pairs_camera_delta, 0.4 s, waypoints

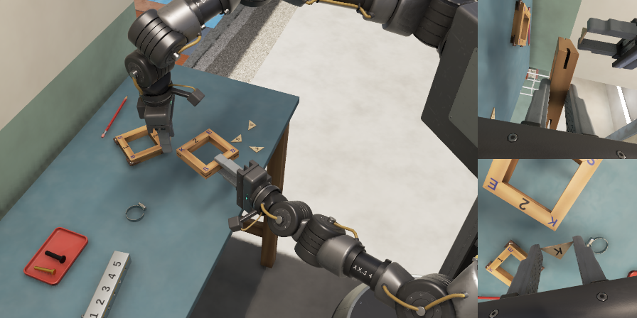R -156 -43 1208, 7 69 72, -1 73 -69, 38. L -40 12 1214, -69 -52 50, 1 -69 -72, 19. Camera 1014, 1 -69 -73

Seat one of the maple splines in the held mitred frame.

R: position x=+4 y=+20 z=+20 rotation rx=+0.0 ry=+0.1 rz=+0.0 grip=-10 | L: position x=+0 y=+0 z=+0 rotation rx=+0.1 ry=+0.0 rz=+0.0 grip=-19
